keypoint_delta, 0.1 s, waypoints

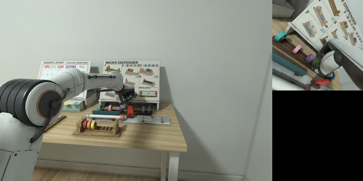R -69 338 890, 21 95 24, 10 -27 96, 21, tips 21 36 176, 22 95 178, 9 61 97, -14 57 87, -30 57 78. Base. Camera 1169, 0 25 97, 100 1 0

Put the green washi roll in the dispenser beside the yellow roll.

R491474484502497514499505486t501514497i502487497m500500496r500501496l500501497 B500500500
